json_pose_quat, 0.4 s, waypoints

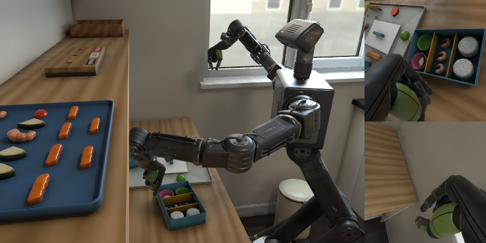R 378 -333 375, 0 1 -100, 90 -43 0, 2, tips 15 35 124, 16 59 126, 7 44 74, -10 41 66, -21 39 59. L 521 398 115, 7 23 -97, 31 92 24, 0, tips 21 -44 80, 17 -48 125, 6 -43 74, -10 -40 66, -23 -39 60. Base. Camera 292 1217 740, 15 -91 -40, -99 -16 0
{"right": {"position": [0.378, -0.333, 0.375], "rotation": [0.004, -0.845, -0.535, -0.003], "gripper": 0.002, "thumb": [0.015, 0.035, 0.124], "index": [0.016, 0.059, 0.126], "middle": [0.007, 0.044, 0.074], "ring": [-0.010, 0.041, 0.066], "little": [-0.021, 0.039, 0.059]}, "left": {"position": [0.521, 0.398, 0.115], "rotation": [0.016, 0.160, 0.980, 0.118], "gripper": 0.000, "thumb": [0.021, -0.044, 0.080], "index": [0.017, -0.048, 0.125], "middle": [0.006, -0.043, 0.074], "ring": [-0.010, -0.040, 0.066], "little": [-0.023, -0.039, 0.060]}, "base": [0.000, 0.000, 0.000]}

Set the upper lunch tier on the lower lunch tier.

{"right": {"position": [0.379, -0.332, 0.375], "thumb": [0.015, 0.034, 0.125], "index": [0.016, 0.059, 0.125], "middle": [0.007, 0.043, 0.074]}, "left": {"ring": [-0.010, -0.040, 0.067], "little": [-0.022, -0.039, 0.061]}, "base": [0.025, 0.009, -0.245]}
